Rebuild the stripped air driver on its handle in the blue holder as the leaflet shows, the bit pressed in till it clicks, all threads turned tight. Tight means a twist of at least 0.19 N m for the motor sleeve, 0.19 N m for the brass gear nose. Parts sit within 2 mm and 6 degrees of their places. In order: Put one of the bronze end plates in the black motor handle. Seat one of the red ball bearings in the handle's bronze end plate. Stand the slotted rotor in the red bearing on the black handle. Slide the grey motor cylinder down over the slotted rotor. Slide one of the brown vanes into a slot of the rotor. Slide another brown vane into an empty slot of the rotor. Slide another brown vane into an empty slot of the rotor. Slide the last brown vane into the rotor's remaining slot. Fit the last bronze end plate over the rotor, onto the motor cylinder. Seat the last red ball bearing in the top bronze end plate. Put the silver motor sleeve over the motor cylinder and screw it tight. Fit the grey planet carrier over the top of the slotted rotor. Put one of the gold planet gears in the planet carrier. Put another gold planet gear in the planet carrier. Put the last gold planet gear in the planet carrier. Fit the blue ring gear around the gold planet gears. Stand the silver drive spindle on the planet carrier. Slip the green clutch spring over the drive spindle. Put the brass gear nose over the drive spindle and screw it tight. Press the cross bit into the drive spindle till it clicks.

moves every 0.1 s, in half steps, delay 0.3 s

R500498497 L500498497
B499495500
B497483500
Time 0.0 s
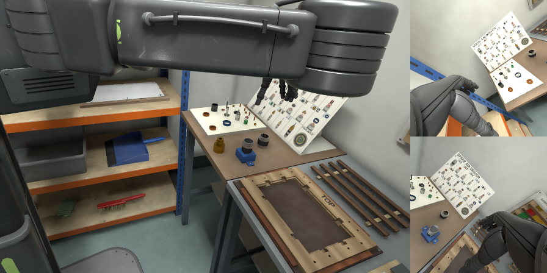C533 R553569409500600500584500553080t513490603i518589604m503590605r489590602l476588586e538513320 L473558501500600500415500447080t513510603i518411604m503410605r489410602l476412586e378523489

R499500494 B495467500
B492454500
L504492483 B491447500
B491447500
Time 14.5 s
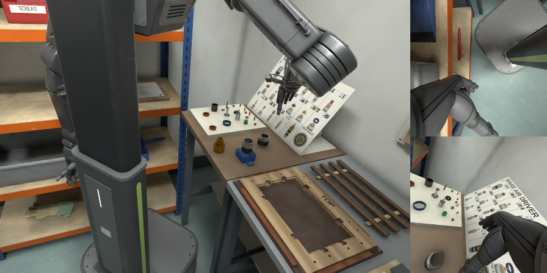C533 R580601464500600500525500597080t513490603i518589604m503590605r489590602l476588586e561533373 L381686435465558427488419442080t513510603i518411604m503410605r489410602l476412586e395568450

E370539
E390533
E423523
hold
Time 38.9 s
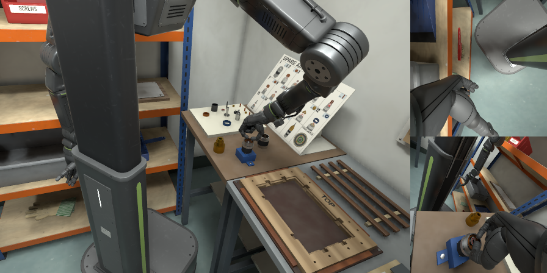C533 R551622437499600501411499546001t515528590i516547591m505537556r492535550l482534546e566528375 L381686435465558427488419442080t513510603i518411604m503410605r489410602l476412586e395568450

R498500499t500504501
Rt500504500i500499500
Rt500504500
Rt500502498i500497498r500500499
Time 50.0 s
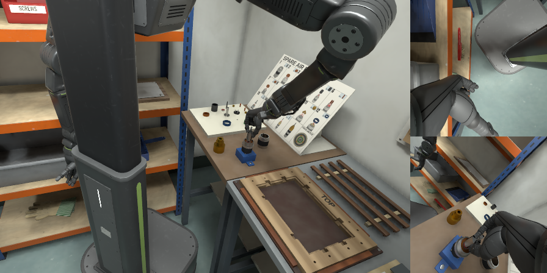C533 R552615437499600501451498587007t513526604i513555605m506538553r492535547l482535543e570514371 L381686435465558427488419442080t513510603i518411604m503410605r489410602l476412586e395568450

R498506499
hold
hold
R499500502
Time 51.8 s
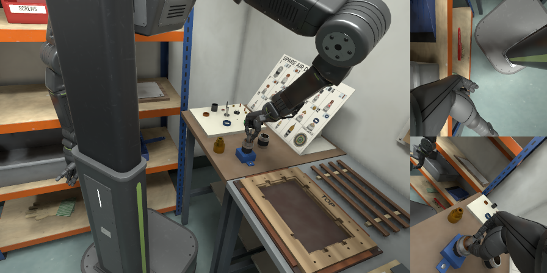C533 R552617437499600502451498587009t514525605i512556605m506538553r491536547l482535543e568517370 L381686435465558427488419442080t513510603i518411604m503410605r489410602l476412586e395568450

Rt499495500i500503500m500499504r500499503l500499503
Ri500502500m500500505
Rt499497500m500500505r500498506l500499505
Rm500500505r500500503
Rr500500503l500500501
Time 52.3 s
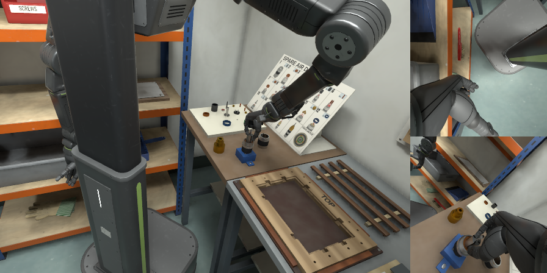C533 R552617437499600502451498587013t514522605i512558605m506538553r491536547l482535543e568517370 L381686435465558427488419442080t513510603i518411604m503410605r489410602l476412586e395568450

Rm500499503l501500501
R499496502m500500502r500500502l501500501
R499490502
R499482502l500500501
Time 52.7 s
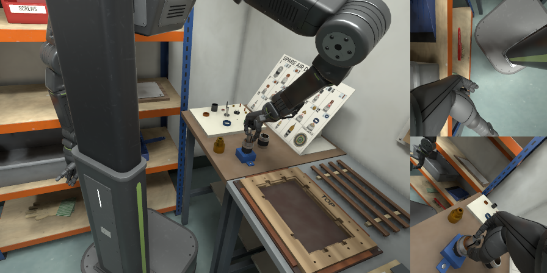C533 R552617437499600502451498587017t513519605i512560605m506537560r491535552l481534548e568517370 L381686435465558427488419442080t513510603i518411604m503410605r489410602l476412586e395568450

R497476501l500500501
R497468501r500499501
R500462500
R492458506501498503500e508466501
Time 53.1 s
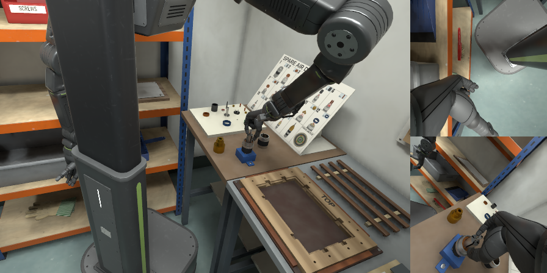C533 R552616437499600502451498587017t513519605i512560605m506537562r491535554l482533549e569515371 L381686435465558427488419442080t513510603i518411604m503410605r489410602l476412586e395568450

R489460507e471498459
R497468501500500500500e452518441
Re459518451
R506492494
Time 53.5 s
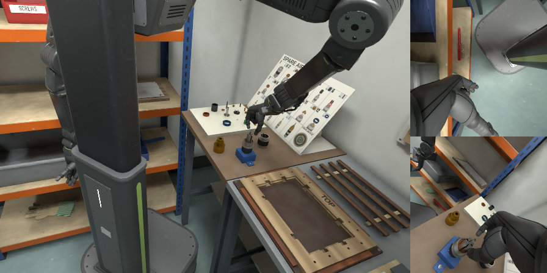C533 R552610437500600502451498587017t513519605i512560605m506537562r491534555l482533549e572508373 L381686435465558427488419442080t513510603i518411604m503410605r489410602l476412586e395568450

hold
hold
hold
hold
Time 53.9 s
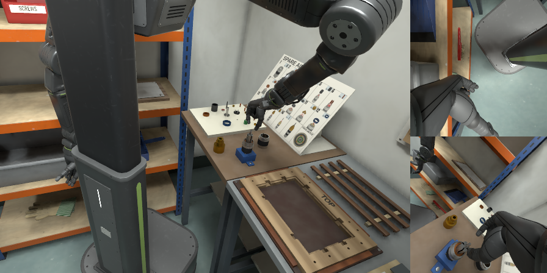C533 R552606437499600502451498587017t513519605i512560605m506537562r491534555l482533549e566510365 L381686435465558427488419442080t513510603i518411604m503410605r489410602l476412586e395568449

hold
R491488516t499495500i500505500e508496509
R485478535t499493500i500507500e512502516
R478476564498498499500e523512533
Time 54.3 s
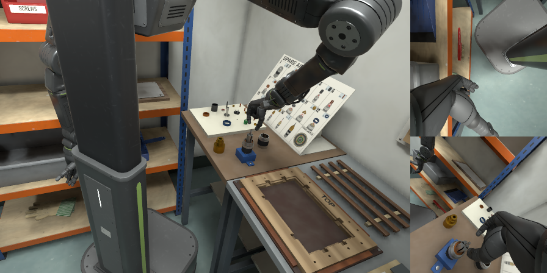C533 R552606437499600502451498587017t513519605i512560605m506537562r491534555l482533549e565510365 L381686435465558427488419442080t513510603i518411604m503410605r489410602l476412586e395568449

R473482586t500497500e516546536
R466492607498498499500e492596533
R459498621500498500500e466640540
R454504632500496500500
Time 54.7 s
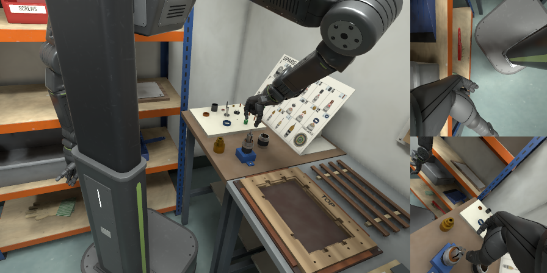C533 R550603441499600502451498587026t512513605i512566605m506537562r491534555l482533549e567511367 L381686435465558427488420442080t513510603i518411604m503410605r489410602l476412586e395568450

R452510638
R452514640500496500500
R452518638
R453522636
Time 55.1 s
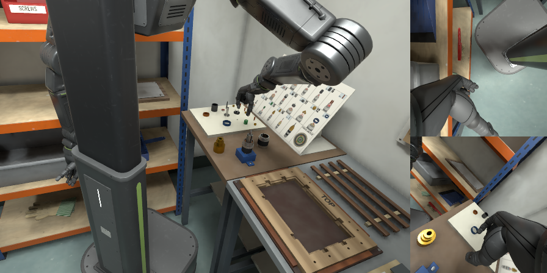C533 R544603460499600500450500586027t512512605i512567605m506537562r491534555l482533549e564530374 L381686435465558427488420442080t513510603i518411604m503410605r489410602l476412586e395568450

R453528634501498498500
R455534630
R456540627
R458548621502498501500
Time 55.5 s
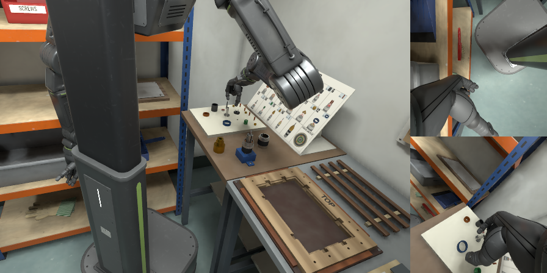C533 R538606480499600500448500585027t512512605i512567605m506537562r491534555l482533549e557551392 L381686435465558427488419442080t513510603i518411604m503410605r489410602l476412586e395568450

R461554611
R467558592503498499500
R473560571
R482556545
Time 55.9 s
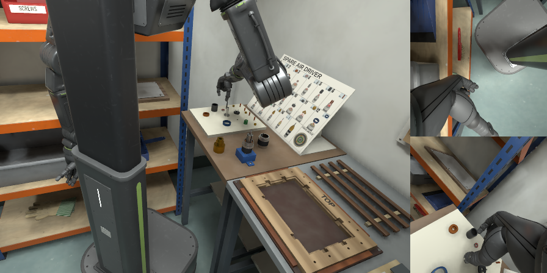C533 R530613505500600499447501585027t512512605i512567605m506537562r491534555l482533549e549561414 L381686435465558427488419442080t513510603i518411604m503410605r489410602l476412586e395568450

R488548524
R496532507500500500500
hold
R501506498
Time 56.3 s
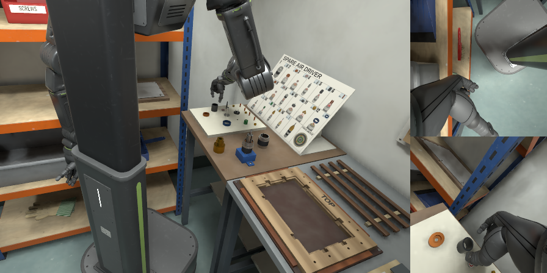C533 R525621518500600499446501584027t512512605i512567605m506537562r491534555l482533549e542564429 L381686435465558427488419442080t513510603i518411604m503410605r489410602l476412586e395568450

hold
hold
hold
hold
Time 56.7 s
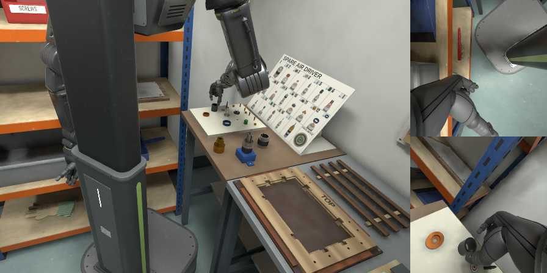C533 R524627520500600499446501584027t512512605i512567605m506537562r491534555l482533549e541564431 L381686435465558427488419442080t513510603i518411604m503410605r489410602l476412586e395568450

hold
R501498496
hold
hold
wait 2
